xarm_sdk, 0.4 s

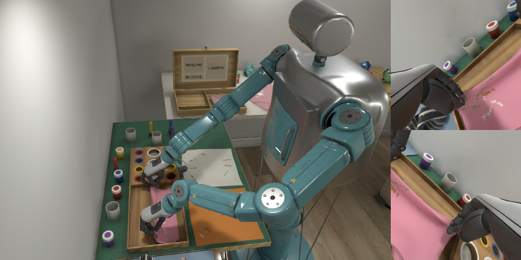R 598 -12 822, 0 0 -100, 100 0 0, 0, tips 11 54 117, 20 37 120, 4 65 123. L 610 189 825, 0 0 -100, -100 0 0, 0, tips 15 -39 124, 21 -54 125, 4 -54 125. Base. Camera 598 814 1696, -15 -80 -59, -99 15 4
right.set_servo_cartesian([598.5, -11.6, 822.5, -180.0, 0.1, 90.0])
right.set_gripper_position(0)
right.move_thumb(10.7, 53.5, 117.2)
right.move_index(19.7, 37.0, 119.8)
right.move_middle(4.0, 65.2, 122.9)
left.set_servo_cartesian([610.1, 189.3, 824.6, 180.0, -0.1, -90.2])
left.set_gripper_position(0)
left.move_thumb(15.4, -39.1, 123.6)
left.move_index(21.3, -54.0, 124.7)
left.move_middle(3.9, -54.1, 124.6)
base.move(0.0, 0.0, 0.0)

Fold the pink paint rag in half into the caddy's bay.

right.set_servo_cartesian([620.0, -11.3, 805.3, -180.1, 0.0, 90.0])
right.move_thumb(19.8, 72.9, 105.3)
right.move_index(17.5, 22.7, 110.6)
right.move_middle(4.4, 59.2, 120.7)
left.set_servo_cartesian([631.4, 189.5, 808.1, 180.1, -0.1, -90.2])
left.move_thumb(16.4, -45.6, 121.4)
left.move_index(20.2, -49.8, 122.8)
left.move_middle(4.1, -52.4, 124.1)
